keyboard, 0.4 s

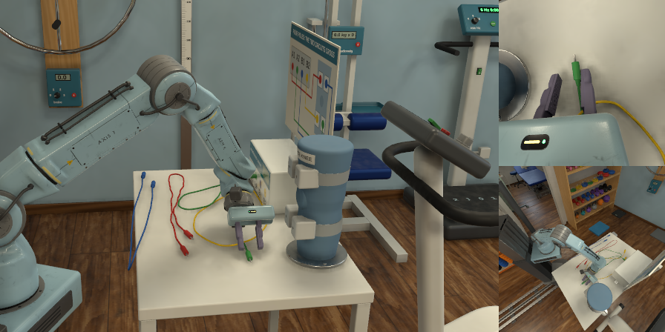R 11 646 1223, 14 64 -75, -98 0 -18, 32. Base. Camera 673, 1 35 94, 100 -4 0

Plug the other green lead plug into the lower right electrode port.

> d3 f13 s8 e1
